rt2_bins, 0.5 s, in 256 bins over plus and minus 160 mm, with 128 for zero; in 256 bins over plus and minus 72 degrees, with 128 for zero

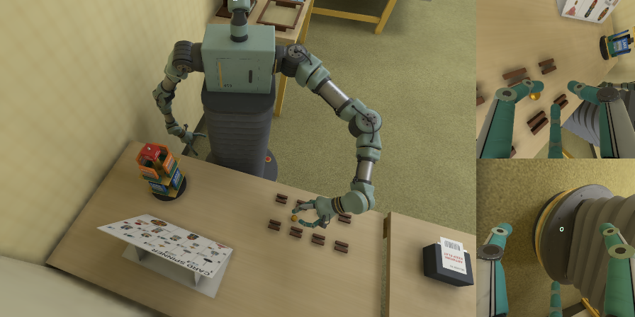R -78 -313 407, -12 48 -87, 42 82 39, 142, tips 0 -82 147, 71 41 147, -71 41 147. L 549 277 850, -1 -73 -68, 0 -68 73, 44, tips 0 30 146, 26 -15 146, -26 -15 146. Base. Camera 913 66 1820, -53 -5 -85, -7 100 -1

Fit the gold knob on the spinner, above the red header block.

0 128 128 128 128 128 128 0 128 128 128 128 128 128 128 128 128 121 138 95 127 127 127 176 128 128 128 128 128 128 128 128 128 128 128 128
